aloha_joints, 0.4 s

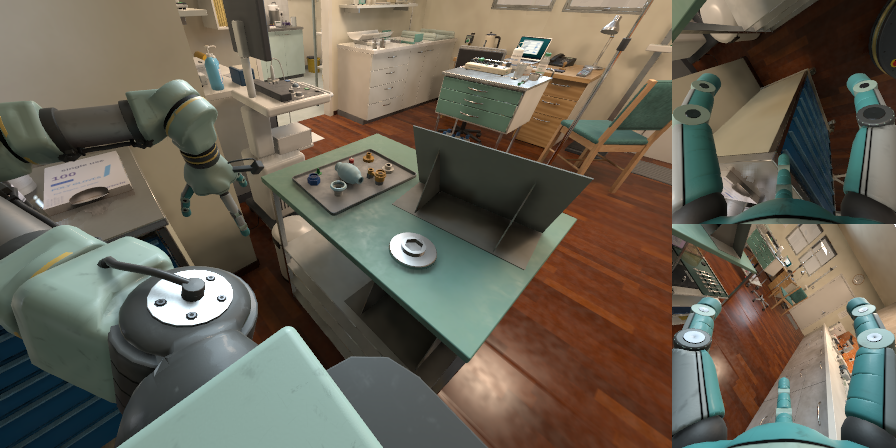R joints -3 126 -81 117 37 103 46, 292 -499 236, 90 43 -7, 42 -83 37, 142, tips 0 -82 147, 71 41 147, -71 41 147. L joints 67 124 -63 130 -123 102 -109, 175 583 181, 9 25 -96, 7 -97 -25, 142, tips 0 82 147, 71 -41 147, -71 -41 147. Torso joints 305. Base. Head 50 42. Camera 72 65 547, 48 57 -67, 77 -64 0
[1.174, 2.170, -1.106, 2.265, -2.139, 1.782, -1.907, 1.00, 0.000, 0.082, 0.147, 0.071, -0.041, 0.147, -0.071, -0.041, 0.147, -0.045, 2.202, -1.418, 2.042, 0.639, 1.791, 0.811, 1.00, 0.000, -0.082, 0.147, 0.071, 0.041, 0.147, -0.071, 0.041, 0.147, 0.305, 0.000, 0.000, 0.000, 0.872, 0.734]

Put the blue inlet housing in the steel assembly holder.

[1.173, 2.168, -1.104, 2.266, -2.141, 1.783, -1.905, 1.00, 0.000, 0.082, 0.147, 0.071, -0.041, 0.147, -0.071, -0.041, 0.147, -0.047, 2.201, -1.415, 2.040, 0.641, 1.790, 0.813, 1.00, 0.000, -0.082, 0.147, 0.071, 0.041, 0.147, -0.071, 0.041, 0.147, 0.305, -0.011, 0.092, -0.207, 0.870, 0.734]
